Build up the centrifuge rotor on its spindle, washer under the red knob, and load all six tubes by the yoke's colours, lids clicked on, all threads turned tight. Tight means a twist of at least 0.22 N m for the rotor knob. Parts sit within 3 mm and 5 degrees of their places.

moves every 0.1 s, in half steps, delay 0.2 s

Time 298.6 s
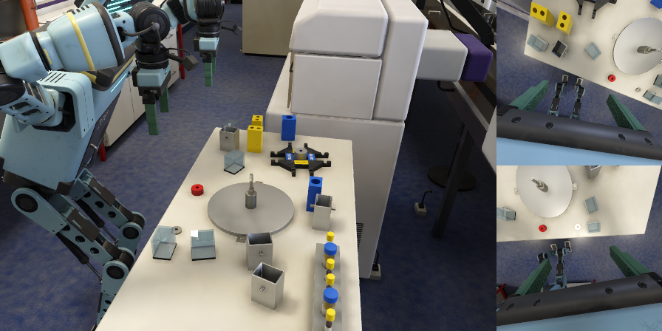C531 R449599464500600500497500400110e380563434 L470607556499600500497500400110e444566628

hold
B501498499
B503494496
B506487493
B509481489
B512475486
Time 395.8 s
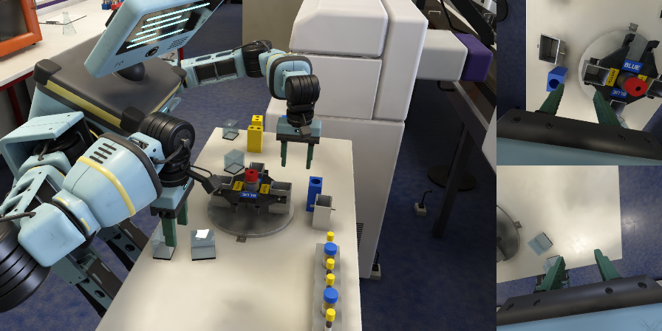C531 R463634408499600501478501402055e413603355 L531645490500600499402500519055e508592564

hold
hold
hold
hold
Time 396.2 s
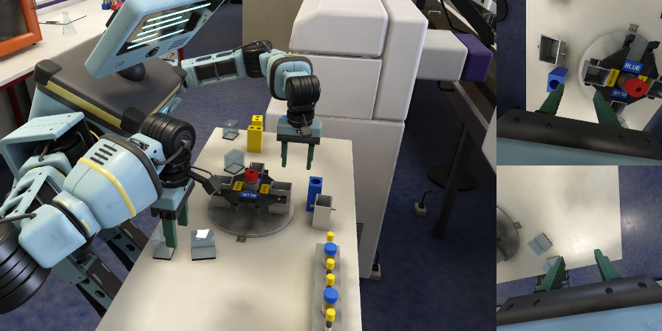C531 R464634408499600501478501402055e413603355 L531645490500600499402500519055e508593564

L514506487
L530512471500502500500
L548520451500504500500
L560526440502506499500
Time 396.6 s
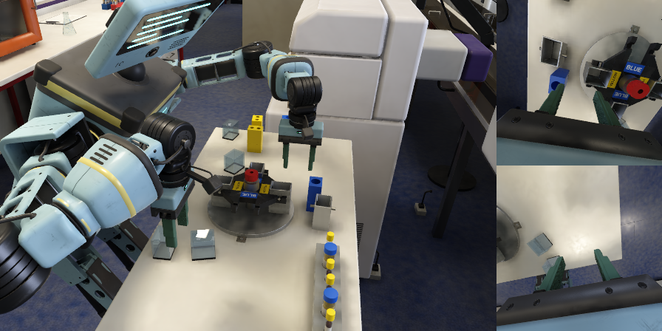C531 R464634408499600501478501402055e413603355 L532645489500600499402500519055e508593563

L562532439502506499500
L557534446502506499500
L538532466500504500500
L516530484
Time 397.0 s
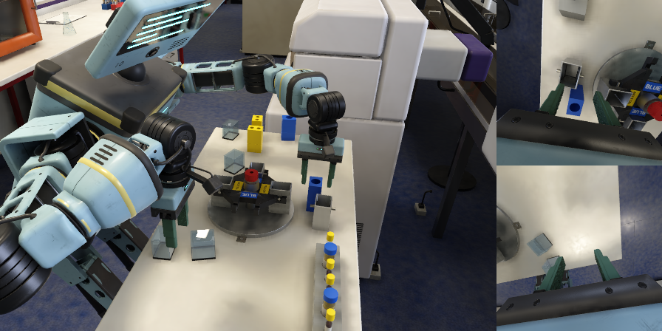C531 R464634408499600501478501402055e413603355 L545652476499600500403499524055e507598546

L505518497
hold
hold
hold
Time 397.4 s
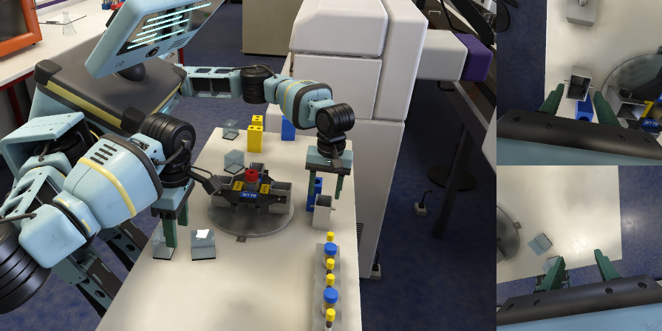C531 R464634408499600501478501402055e413603355 L549657472499600500403499525055e506602537

hold
L503518501502498499500
L504534502501496497500e502510503
L501540502e504510502
L501534502e502514503
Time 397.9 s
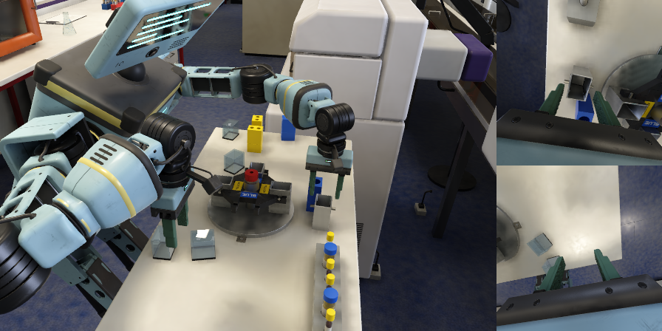C531 R464634408499600501478501402055e413603355 L549657473500600500403500524055e506603537

L500522500
hold
hold
L500500500500500500478
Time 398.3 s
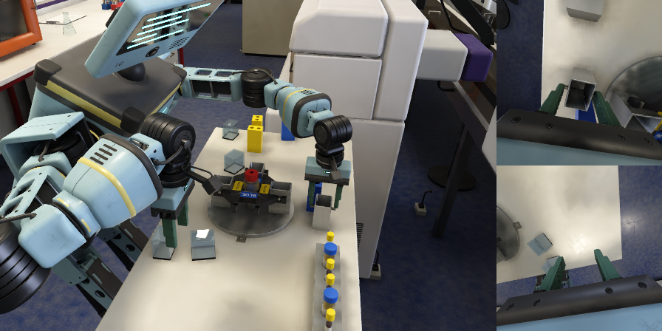C531 R464634408499600501478501402055e413603355 L549664473500600500403500523055e506606537

hold
L500500500
hold
hold
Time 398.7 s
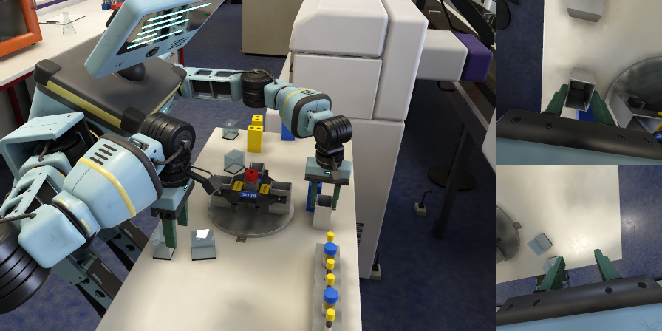C531 R464634408499600501478501402055e413603355 L549665473500600500403500523044e506606537

hold
L500480500
L498454501
L496424500
L486408499
L461406497500498500500e496442516
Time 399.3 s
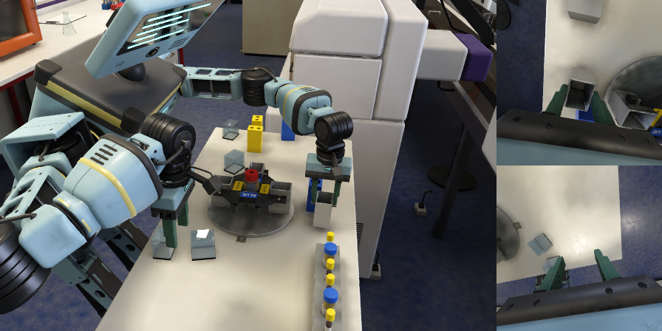C531 R464634408499600501478501402055e413603355 L549660473500600500403500523043e506603537

L434418494
L412438496
L399460494
L394476492501498502500e497472527
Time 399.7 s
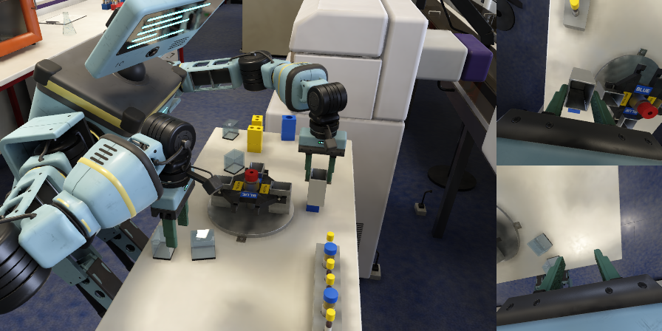C531 R464634408499600501478501402055e413603355 L541642472501600500402501522043e505593541

L389484493e495472519
L388488491500498500500
L390494490498498501500
L405514493
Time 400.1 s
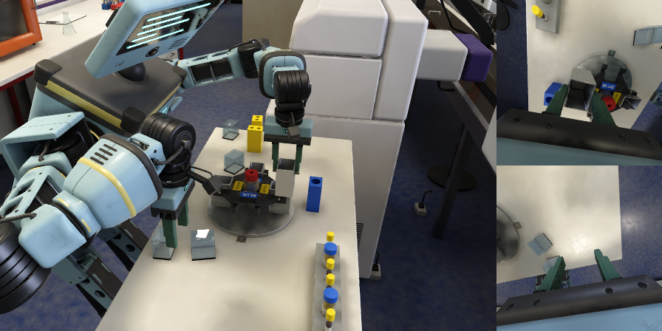C531 R464634408499600501478501402055e413603355 L519635471501600500402501521043e505586547

L425538495501498502500e501508495
L456544496e502510496
L480536498
L496518500
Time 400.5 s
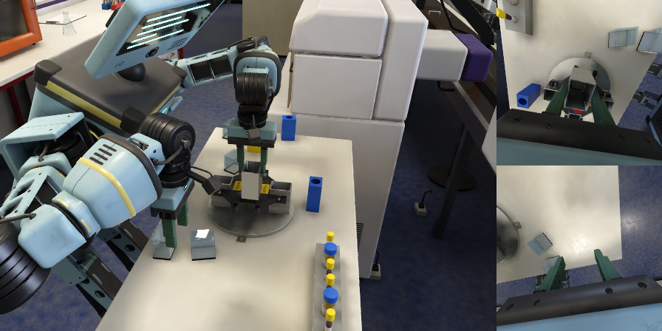C531 R464634408499600501478501402055e413603355 L499638470501600500402501520043e505585547

L500506500
hold
hold
L500500500
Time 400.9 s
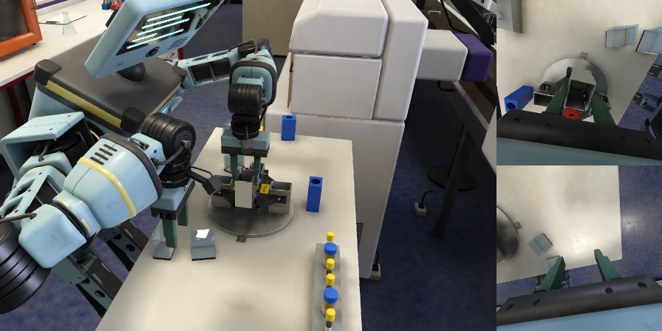C531 R464634408499600501478501402055e413603355 L497643470500600500402500520043e505587547

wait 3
L502506499498500501500
L503514501498498501500
L503518501
L500516500
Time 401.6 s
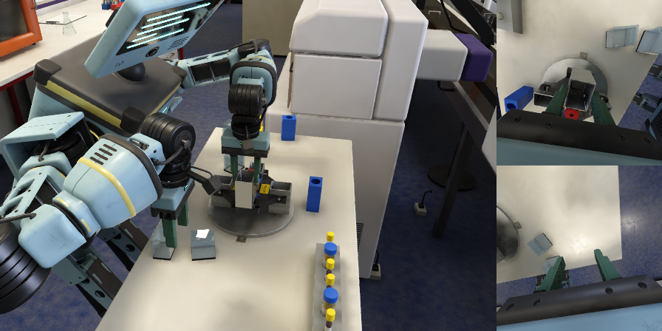C531 R464634408499600501478501402055e413603355 L497643469500600500402500520043e505587547

L500522500
L500532500
L500542500
L498546501e504520500
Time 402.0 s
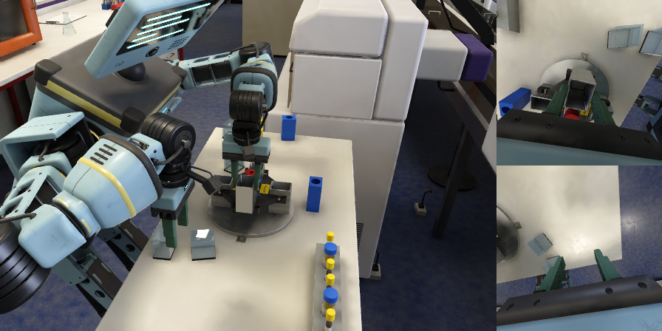C531 R464634408499600501478501402055e413603355 L497648469500600500402500519043e506590547

L498546501e502516496
L500540500
L500528500
L500518500
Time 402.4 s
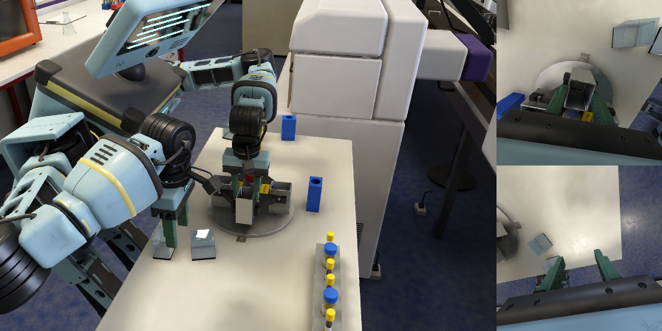C531 R464634408499600501478501402055e413603355 L497657470500600500402500519043e507594547

hold
hold
hold
L500502500500500500512
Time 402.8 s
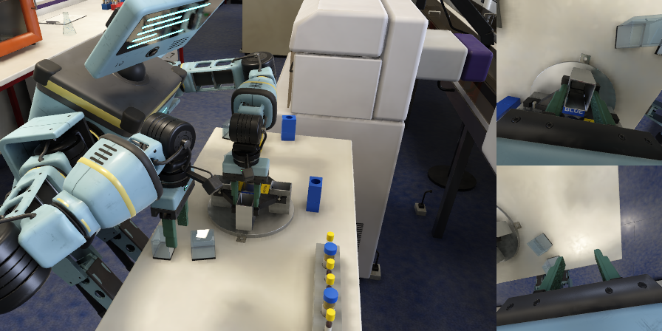C531 R464634408499600501478501402055e413603355 L497661469500600499402500519043e507597546

hold
hold
hold
L500500500
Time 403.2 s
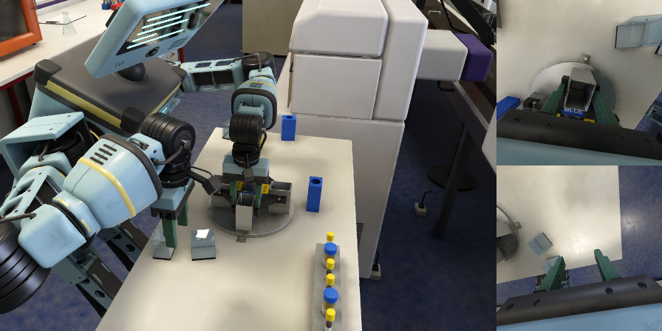C531 R464634408499600501478501402055e413603355 L497661469500600499402500519052e507597546

hold
hold
hold
L500480500
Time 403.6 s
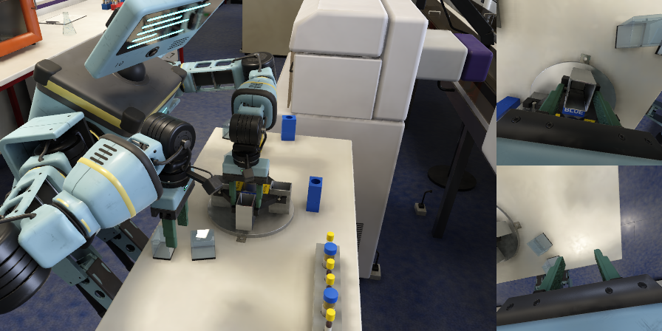C531 R464634408499600501478501402055e413603355 L497662469500600499402500519055e507597546

L505460501
L529448513
L557452527
L581468541
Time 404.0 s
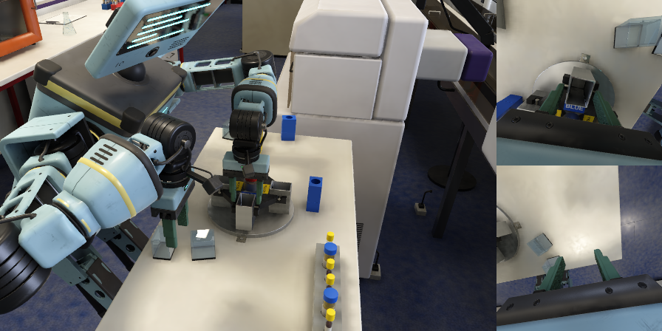C531 R464634408499600501478501402055e413603355 L497658470500600499402500519055e507595547

L594486547500502500493e504500542
L599496547e505504536
L602498547e503504533
L600498548
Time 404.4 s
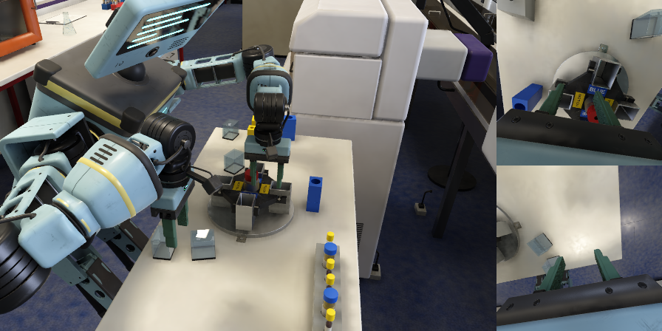C531 R464634408499600501478501402055e413603355 L513651477500600499402500519053e508593555

L600498548
L592500543500502500500
L580506539
L551516524
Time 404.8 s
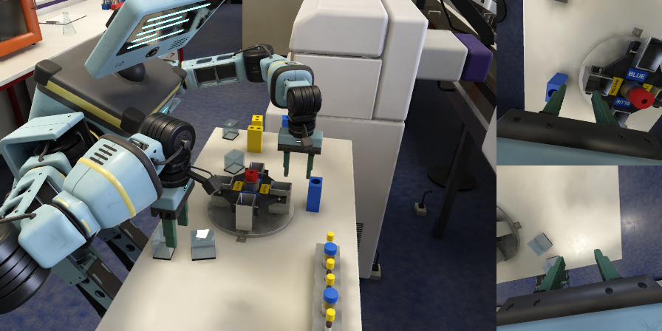C531 R464634408499600501478501402055e413603355 L535650487500600499402500520048e508595561

L522524510
L505516501
hold
L500500500
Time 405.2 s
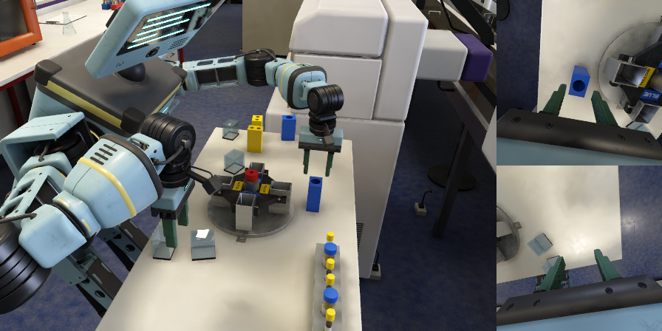C531 R464634408499600501478501402055e413603355 L546653493499600499402500521048e509598561

hold
hold
L499518498502498499500
L499534498e501508497
L499540498
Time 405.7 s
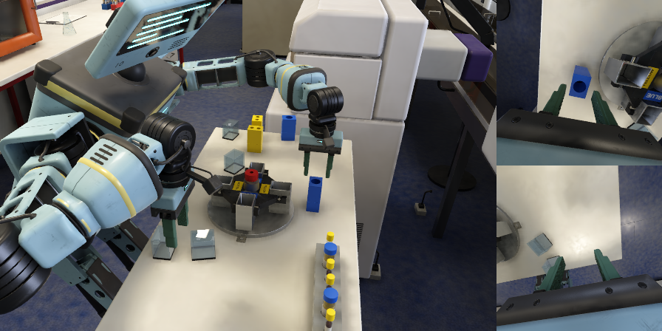C531 R464634408499600501478501402055e413603355 L547654493500600499402500521048e509599561

L500530500
L500520500
L500506500
hold
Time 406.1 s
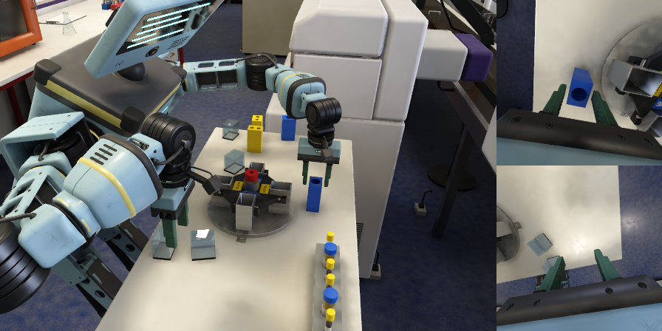C531 R464634408499600501478501402055e413603355 L546661492500600500402500520048e509601561

L500500500500498500480
hold
hold
hold
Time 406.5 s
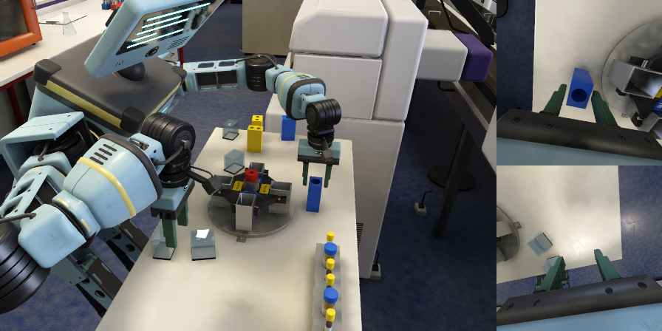C531 R464634408499600501478501402055e413603355 L546662492500600500402500519040e509602561

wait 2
L500482500500502500490
L500460500
L500434500
L497418499
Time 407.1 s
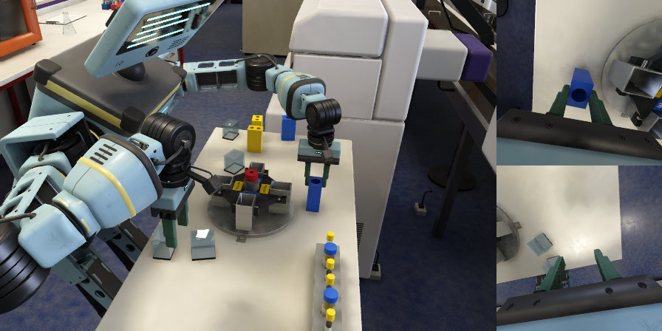C531 R464634408499600501478501402055e413603355 L546661492500600500402500520036e509601561

Re500500500 L487406494e491448492
L471408487
L448424475
L429446465
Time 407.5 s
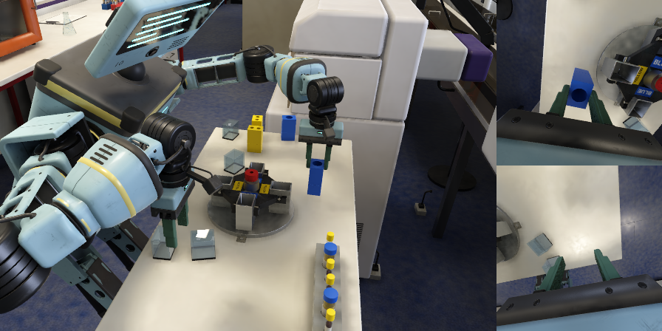C531 R464634408499600501478501402055e413603355 L546644492500600500402500520036e508593560

L417468460
L410484457501500502500e493480483
L408496457e492480479
L407500455e492482475
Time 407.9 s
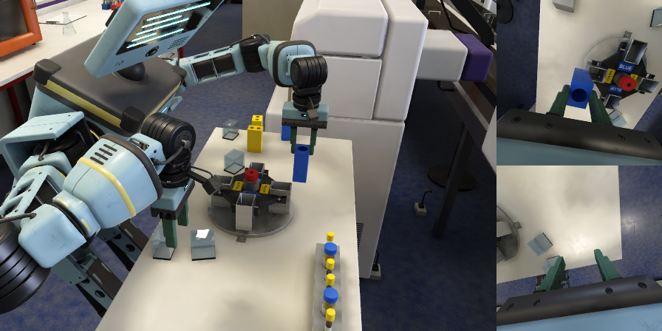C531 R464634408499600501478501402055e413603355 L534632487501600500402501520036e506586558

L408502457
L410504457
L419506459
L433512468501502502500
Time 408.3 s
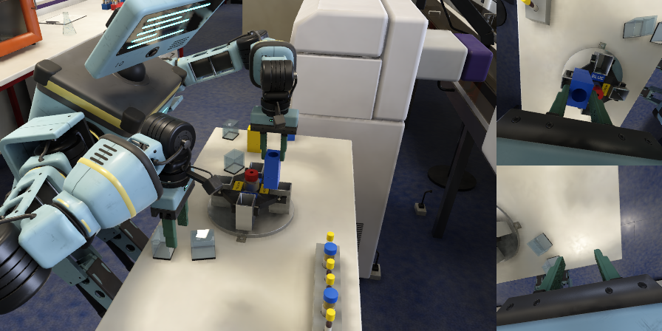C531 R464634408499600501478501402055e413603355 L514631477500600501402500520036e505583553

L457520481
L482524492e499502491
L496516498e500500500
hold
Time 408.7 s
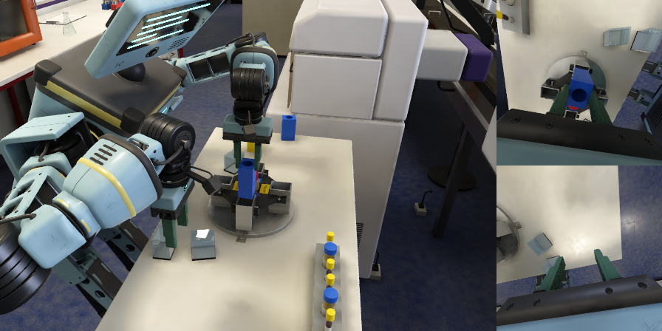C531 R464634408499600501478501402055e413603355 L497634470500600501402499521036e504583546

L500500500
hold
hold
L503506501499498498500
L503514501497496499500
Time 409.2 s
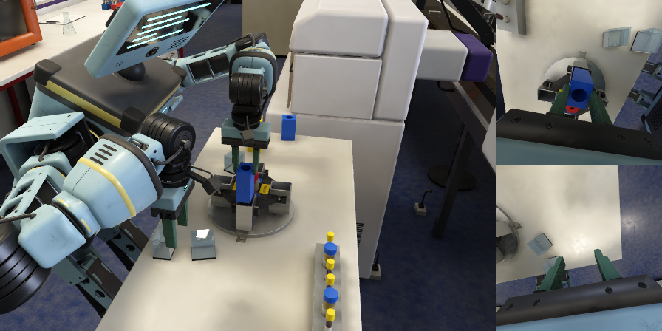C531 R464634408499600501478501402055e413603355 L497636469499600501402499521036e504583546

L503518501497496499500
L503518501
L500530500
L498544501
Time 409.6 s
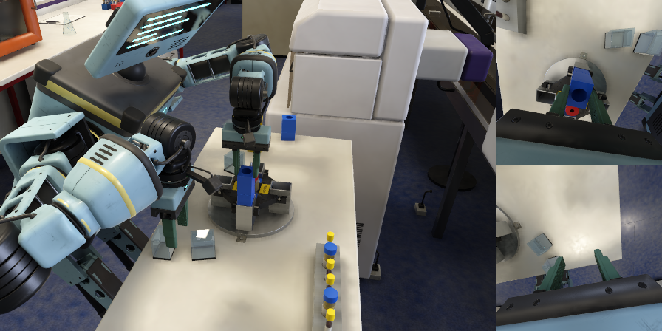C531 R464634408499600501478501402055e413603355 L497639469500600500402500518036e504584547

L500550500
L500550500
L500550500e505522497
L500544500e503516498
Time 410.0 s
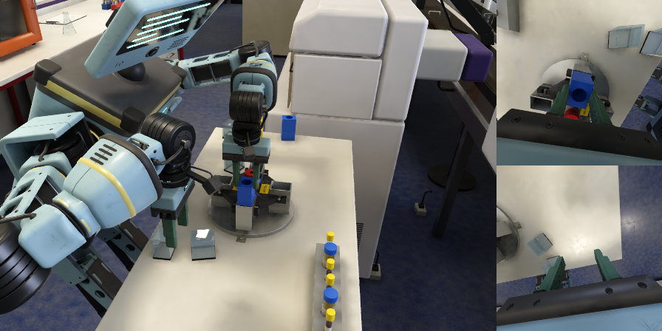C531 R464634408499600501478501402055e413603355 L497649469500600500402500518036e506588547

L498532501
L498518501
L500506500
hold
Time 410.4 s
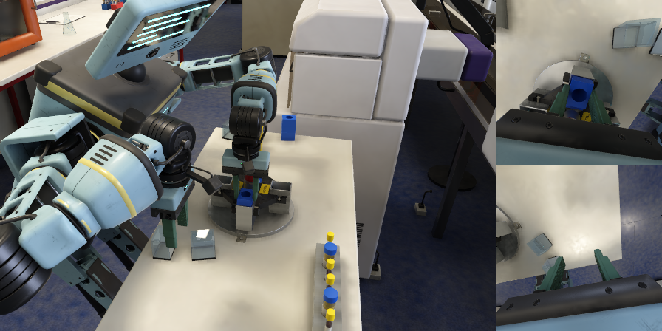C531 R464634408499600501478501402055e413603355 L497657469500600500402500518036e506593546

hold
L500502500502500499512
hold
hold
hold
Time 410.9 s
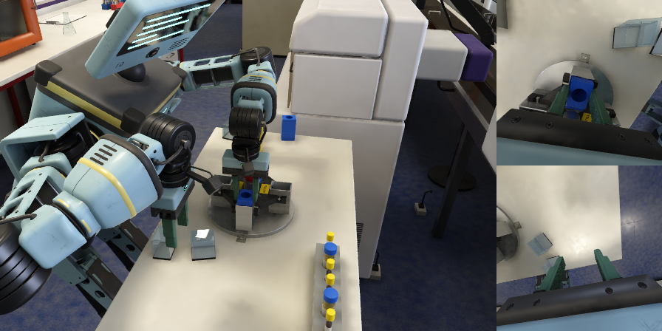C531 R464634408499600501478501402055e413603355 L497657469500600500402500518037e506593546

hold
hold
L500480500
L502460503
L503444526
